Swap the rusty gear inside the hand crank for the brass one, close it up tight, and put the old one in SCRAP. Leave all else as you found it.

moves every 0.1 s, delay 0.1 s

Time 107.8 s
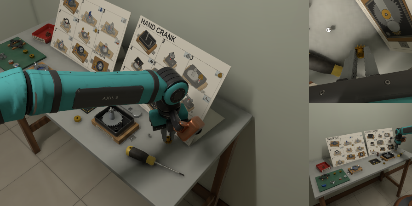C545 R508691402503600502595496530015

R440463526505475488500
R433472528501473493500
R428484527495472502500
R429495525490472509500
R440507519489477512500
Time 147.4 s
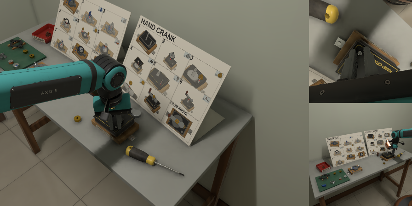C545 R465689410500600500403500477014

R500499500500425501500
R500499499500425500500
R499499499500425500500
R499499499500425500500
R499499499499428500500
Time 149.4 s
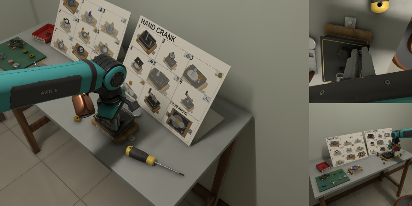C545 R465689410500600500461500408007

R499499498500575500500
R499499498500575500500
R499499498500575500500
R499499498500575499500
R498499498500575499500
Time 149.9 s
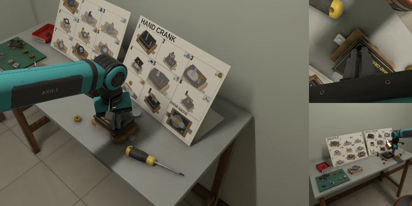C545 R466689410500600500401500483007

R498499498500575499500
R498499498500575500500
R498499498500575500500
R498499498500575500500
R498499498500575500500
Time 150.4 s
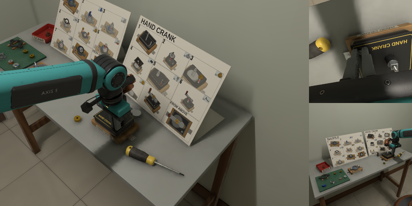C545 R466689410500600500433500574007

R497499498500575500500
R497499498500575501500
R497499499500575501500
R497499499500575501500
R497499499500575501500
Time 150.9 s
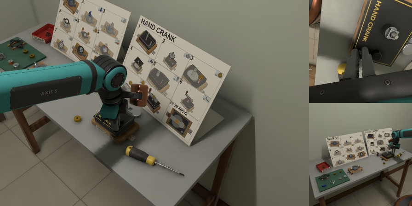C545 R466689410501600500526500596007

R497499499500575501500
R498499499500575501500
R498499499500576501500
R498499499500576501500
R498499500500575501500
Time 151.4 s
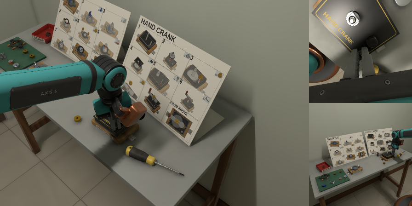C545 R466689410501600500596499529007

R498499500500571501500
R498499500500553501500
hold
hold
hold
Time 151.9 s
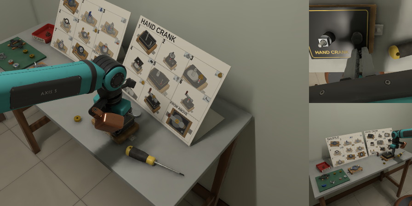C545 R466689410501600500586499449007

hold
hold
R499499500500500500510
R499499500500500500507
hold
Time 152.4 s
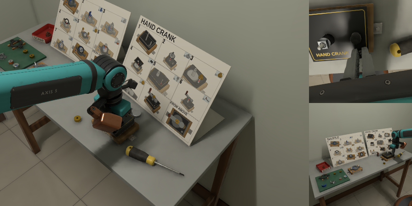C545 R465689410500600500584500446011

R499499499
R499499499500496500500
R499499499500477500500
R499498499500456500500
R499499499500438500500
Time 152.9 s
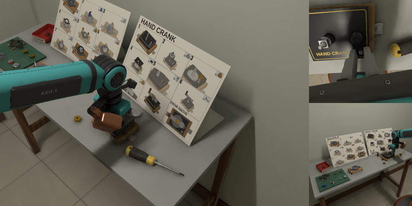C545 R465689410500600500587500450014

R500499499500430500500
R500499499500427500500
R500499500500426500500
R499498500500425500500
R499499499500425500500
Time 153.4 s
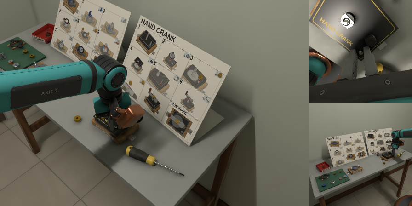C545 R465689410500600500594500535014

R499499499500425500500
R499499499500425500500
R499499499500425500500
R499499499500425500500
R500499499500425501500
